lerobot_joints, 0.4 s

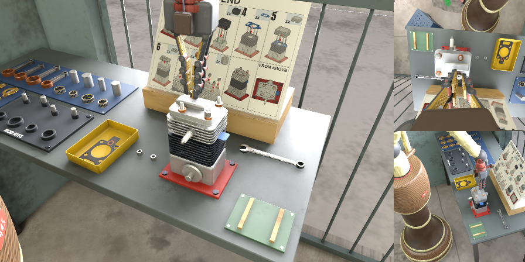R joints -21 23 37 86 0 34 149, 566 204 225, 0 0 -100, -79 62 0, 11. Torso joints 408. Camera 403 -329 542, 24 75 -62, 95 -31 -1
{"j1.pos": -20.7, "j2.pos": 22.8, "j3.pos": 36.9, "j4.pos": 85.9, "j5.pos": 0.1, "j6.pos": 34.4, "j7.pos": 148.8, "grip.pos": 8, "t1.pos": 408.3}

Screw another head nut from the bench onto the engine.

{"j1.pos": -20.7, "j2.pos": 22.5, "j3.pos": 37.0, "j4.pos": 86.2, "j5.pos": -0.1, "j6.pos": 33.9, "j7.pos": 150.4, "grip.pos": 20, "t1.pos": 408.3}
